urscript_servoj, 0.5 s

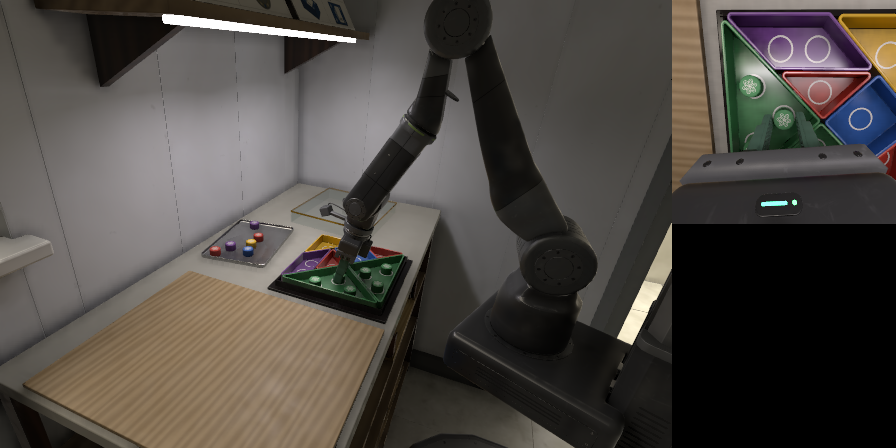R joints -25 40 111 4 16 -7, 469 126 36, 21 12 -97, 48 -88 0, 34. Torso joints 469. Base. Camera -76 727 548, 63 -66 -42, -71 -71 6
servoj([-0.4423, 0.6912, 1.9294, 0.0653, 0.2723, -0.1190])
rq_move(176)
set_torso([0.469])
set_base([0.000, 0.000, 0.0000])

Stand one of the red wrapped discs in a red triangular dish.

servoj([-0.4350, 0.6281, 1.9039, 0.0517, 0.3617, -0.0893])
rq_move(158)
